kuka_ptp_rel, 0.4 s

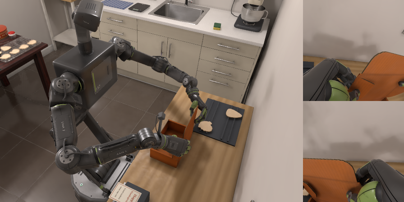R joints 64 47 -64 97 70 -41 66, 583 -98 177, 3 74 -67, 100 -4 0, 5, tips 15 39 123, 21 58 125, 4 59 125, -13 60 122, -27 57 109. L joints 48 39 -47 89 86 -38 42, 585 72 158, -5 -88 -47, -100 6 0, 1, tips 15 -40 122, 21 -56 124, 4 -56 124, -13 -55 122, -28 -55 110. Torso joints 445. Base. Camera 723 -776 1012, -30 68 -66, 90 43 3

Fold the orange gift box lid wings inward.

R: PTP_REL {A1 0.06, A2 -0.07, A3 0.02, A4 0.01, A5 -0.06, A6 -0.08, A7 0.09}
R: GRIP(23.4)
R: SET_thumb({thumb_x 0.0, thumb_y -6.3, thumb_z 0.6})
R: SET_index({index_x 0.1, index_y 3.3, index_z 0.1})
R: SET_middle({middle_x 0.0, middle_y 3.3, middle_z -0.1})
R: SET_ring({ring_x 0.0, ring_y 2.5, ring_z -0.1})
R: SET_little({little_x 0.1, little_y 7.4, little_z 0.0})
L: PTP_REL {A1 -0.08, A2 -0.01, A3 0.04, A4 0.14, A5 -0.18, A6 0.01, A7 0.16}
L: GRIP(0.0)
L: SET_thumb({thumb_x -1.0, thumb_y 4.3, thumb_z 2.7})
L: SET_index({index_x -0.2, index_y -0.9, index_z 1.5})
L: SET_middle({middle_x -0.1, middle_y -0.1, middle_z 1.1})
L: SET_little({little_x 0.1, little_y 1.7, little_z 0.0})
